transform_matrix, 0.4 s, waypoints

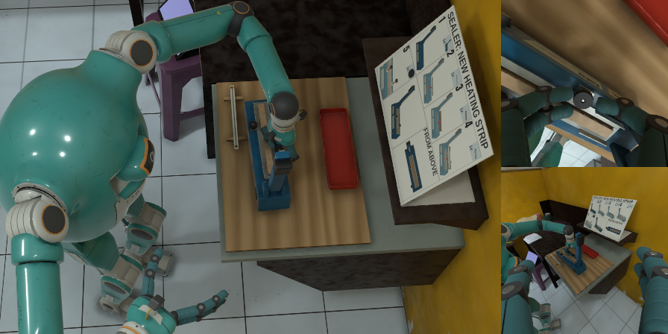R 412 -277 547, 24 93 -30, 97 -26 -4, 126, tips 0 -75 146, 12 74 147, -12 74 147. L 432 279 98, 0 0 -100, 85 -53 0, 25, tips 0 22 129, 12 -20 130, -12 -20 130. Base. Camera 634 -633 1816, -14 43 -89, 94 34 2
right matrix: 0.110 0.965 0.237 0.412 0.277 -0.259 0.925 -0.277 0.955 -0.036 -0.295 0.547; gripper: 0.126; thumb: 0.000 -0.075 0.146; index: 0.012 0.074 0.147; middle: -0.012 0.074 0.147
left matrix: 0.535 0.845 0.003 0.432 0.845 -0.535 0.002 0.279 0.003 0.001 -1.000 0.098; gripper: 0.025; thumb: 0.000 0.022 0.129; index: 0.012 -0.020 0.130; middle: -0.012 -0.020 0.130
base: 0.000 0.000 0.000

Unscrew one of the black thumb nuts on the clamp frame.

right matrix: 0.111 0.965 0.237 0.412 0.274 -0.259 0.926 -0.278 0.955 -0.038 -0.293 0.548
left matrix: 0.994 0.107 0.004 0.431 0.107 -0.994 0.001 0.280 0.004 0.000 -1.000 0.098; index: 0.012 -0.020 0.131; middle: -0.012 -0.020 0.131
base: -0.001 0.000 0.000
